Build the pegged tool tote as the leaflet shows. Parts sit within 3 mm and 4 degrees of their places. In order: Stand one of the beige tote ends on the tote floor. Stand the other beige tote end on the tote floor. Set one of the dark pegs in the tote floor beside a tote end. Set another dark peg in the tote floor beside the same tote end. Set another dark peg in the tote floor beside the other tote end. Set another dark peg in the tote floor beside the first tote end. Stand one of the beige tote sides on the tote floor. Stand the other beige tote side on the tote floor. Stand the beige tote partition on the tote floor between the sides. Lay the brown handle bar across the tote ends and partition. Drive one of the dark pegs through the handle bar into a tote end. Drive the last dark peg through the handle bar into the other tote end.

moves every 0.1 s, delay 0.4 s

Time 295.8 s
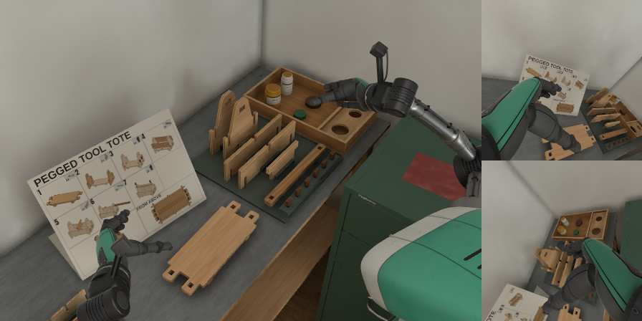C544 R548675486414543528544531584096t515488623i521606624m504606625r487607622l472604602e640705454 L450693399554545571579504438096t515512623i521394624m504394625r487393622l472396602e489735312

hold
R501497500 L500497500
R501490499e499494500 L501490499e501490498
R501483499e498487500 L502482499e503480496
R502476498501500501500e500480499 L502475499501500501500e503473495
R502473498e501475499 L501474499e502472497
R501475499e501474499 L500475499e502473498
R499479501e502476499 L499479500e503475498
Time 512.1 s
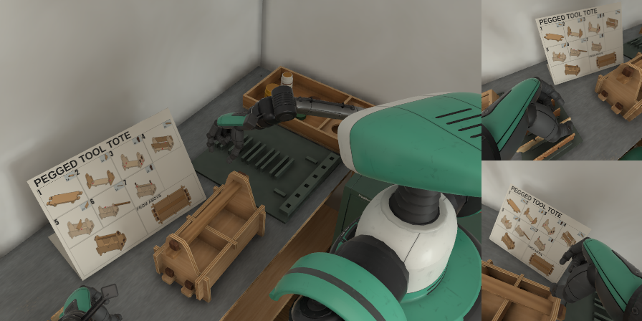C544 R488710477471594482421487560024t515519624i516574625m506543575r490540566l478539559e599698485 L429732380537587533564501424020t515478624i515429625m506456574r490460566l479461560e478668282

R522494543498501505500
R520495538499501505500
R515496530499500504500
R511497522499500503500
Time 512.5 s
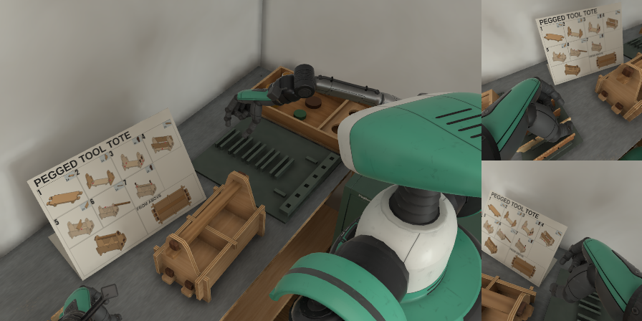C544 R499707498463591479423483562024t515519624i516574625m506543575r490540566l478539559e616693486 L429732380537587533564501424020t515478624i515429625m506456574r490460566l479461560e478668282

R506498512
hold
hold
hold
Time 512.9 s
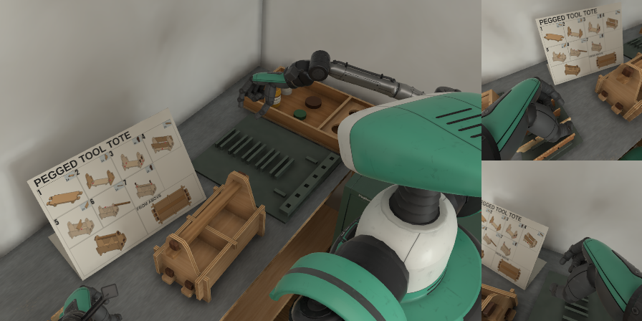C544 R507705513457587478425479562024t515519624i516574625m506543575r490540566l478539559e625687485 L429732380537587533564501424020t515478624i515429625m506456574r490460566l479461560e478668282

hold
hold
hold
hold
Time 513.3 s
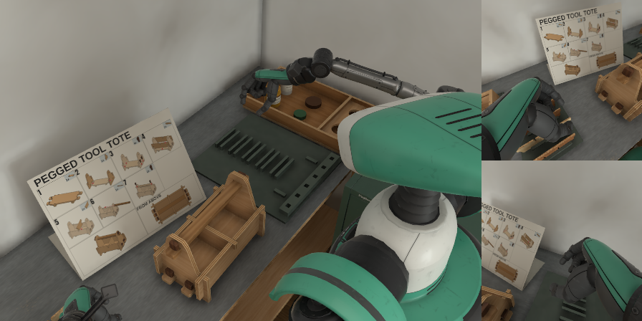C544 R508705515456587478425478563024t515519624i516574625m506543575r490540566l478539559e626687485 L429732380537587533564501424020t515478624i515429625m506456574r490460566l479461560e478668282

hold
hold
hold
hold
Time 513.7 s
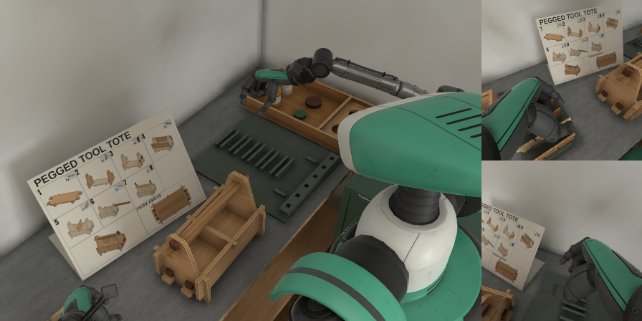C544 R508705515456587478425478563024t515519624i516574625m506543575r490540566l478539559e626687485 L429732380537587533564501424020t515478624i515429625m506456574r490460566l479461560e478668282

hold
hold
hold
hold
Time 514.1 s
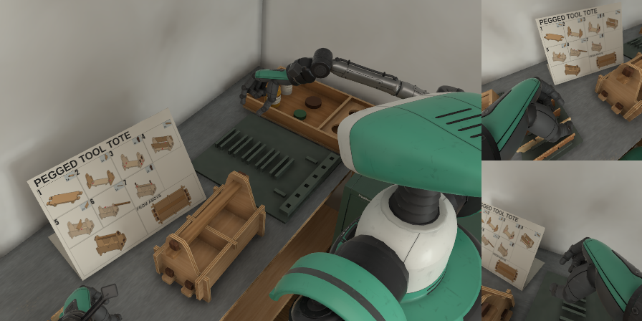C544 R508705515456587478425478563024t515519624i516574625m506543575r490540566l478539559e626687485 L429732380537587533564501424020t515478624i515429625m506456574r490460566l479461560e478668282

done
